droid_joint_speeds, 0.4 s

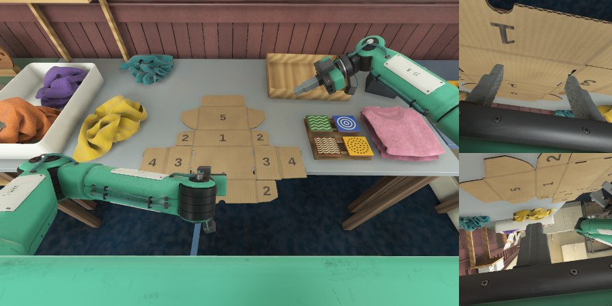R joints 71 46 -70 71 -48 76 -80, 681 -221 919, -9 84 -53, -99 -10 1, 0. L joints 54 29 -91 135 13 -106 94, 434 63 799, 67 1 -75, 0 100 0, 80. Torso joints 560. Base. Head 0 54. Camera 128 -1 1341, 59 0 -81, 0 -100 0

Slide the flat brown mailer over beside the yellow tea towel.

[0.00, 0.00, 0.00, 0.00, 0.00, 0.00, 0.00, 1.00, 0.00, 0.01, 0.00, 0.00, 0.00, 0.01, 0.00, 0.27, 0.000, 0.000, 0.000, 0.000, 0.00, 0.00]
